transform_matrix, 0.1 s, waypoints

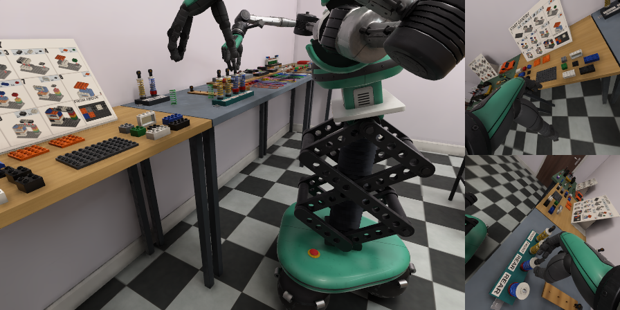R 485 -175 935, -1 -1 -100, 20 98 -1, 25, tips 15 26 125, 24 67 126, 6 67 126, -10 40 66, -22 39 59. L 361 431 1021, -1 -1 -100, -98 -19 1, 96, tips 15 12 123, 21 -106 124, 4 -106 125, -13 -107 122, -28 -104 102. Base. Camera 139 951 1042, 29 -87 -41, -95 -30 -3
right matrix: -0.980 0.201 -0.008 0.485 0.201 0.980 -0.010 -0.175 0.005 -0.012 -1.000 0.935; gripper: 0.025; thumb: 0.015 0.026 0.125; index: 0.024 0.067 0.126; middle: 0.006 0.067 0.126; ring: -0.010 0.040 0.066; little: -0.022 0.039 0.059
left matrix: 0.195 -0.981 -0.012 0.361 -0.981 -0.194 -0.009 0.431 0.006 0.013 -1.000 1.021; gripper: 0.096; thumb: 0.015 0.012 0.123; index: 0.021 -0.106 0.124; middle: 0.004 -0.106 0.125; ring: -0.013 -0.107 0.122; little: -0.028 -0.104 0.102
base: 0.000 0.000 0.000

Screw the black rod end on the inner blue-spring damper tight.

right matrix: -0.880 -0.476 0.001 0.486 -0.476 0.880 -0.008 -0.177 0.003 -0.008 -1.000 0.935; gripper: 0.012; thumb: 0.015 0.034 0.125; index: 0.024 0.060 0.126; middle: 0.006 0.061 0.126; ring: -0.010 0.040 0.065; little: -0.022 0.039 0.060
left matrix: 0.185 -0.983 -0.005 0.361 -0.983 -0.185 -0.009 0.432 0.008 0.007 -1.000 1.021
